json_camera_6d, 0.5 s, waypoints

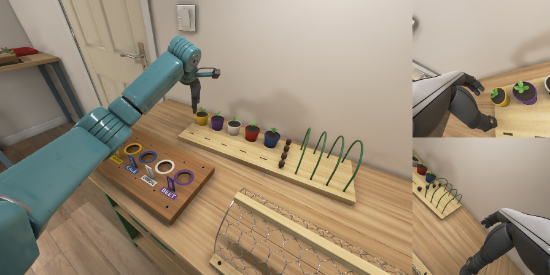R 446 80 190, 0 79 61, 46 -54 70, 96, tips 15 -12 123, 21 106 124, 4 106 125. L -42 -123 657, 1 80 60, 1 60 -80, 64, tips 15 -7 125, 24 -86 126, 6 -86 125. Base. Head 27 37. Camera 418, 0 -79 -61
{"right": {"position": [0.446, 0.080, 0.190], "rotation": [-0.888, -0.277, 0.367, 0.460, -0.540, 0.705], "gripper": 0.096, "thumb": [0.015, -0.012, 0.123], "index": [0.021, 0.106, 0.124], "middle": [0.004, 0.106, 0.125]}, "left": {"position": [-0.042, -0.123, 0.657], "rotation": [1.000, -0.015, 0.007, 0.014, 0.596, -0.803], "gripper": 0.064, "thumb": [0.015, -0.007, 0.125], "index": [0.024, -0.086, 0.126], "middle": [0.006, -0.086, 0.125]}, "base": [0.000, 0.000, 0.000], "head": [0.479, 0.653]}

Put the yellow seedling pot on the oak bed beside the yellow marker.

{"right": {"position": [0.446, 0.080, 0.190], "rotation": [-0.888, -0.278, 0.366, 0.460, -0.540, 0.705], "gripper": 0.096, "thumb": [0.015, -0.012, 0.123], "index": [0.021, 0.106, 0.124], "middle": [0.004, 0.106, 0.125]}, "left": {"position": [-0.015, -0.130, 0.681], "rotation": [0.996, -0.057, 0.065, 0.087, 0.597, -0.798], "gripper": 0.064, "thumb": [0.015, -0.007, 0.125], "index": [0.024, -0.087, 0.125], "middle": [0.006, -0.086, 0.125]}, "base": [0.000, 0.000, 0.000], "head": [0.477, 0.655]}
